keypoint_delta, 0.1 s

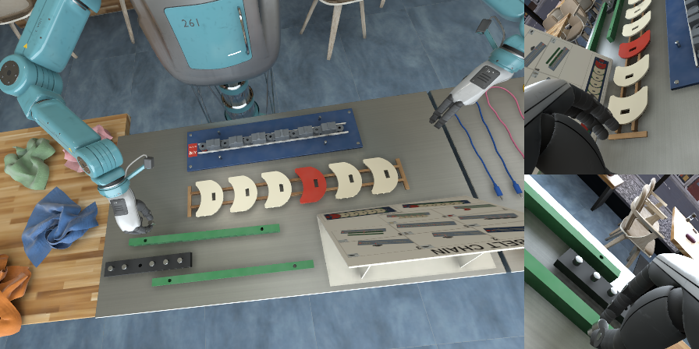R -373 649 130, 0 100 -1, 10 0 -100, 2, tips 15 35 124, 16 59 126, 7 44 67. L 414 582 385, 0 100 0, 75 0 67, 56, tips 15 -11 124, 21 -82 126, 4 -83 125. Base. Camera 736, -9 93 37, 100 10 0

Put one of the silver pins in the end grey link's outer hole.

R525501559501500498500501507t500506498i501494498m500500500 L500500500503500503497500497t500500500i500500500m500500500
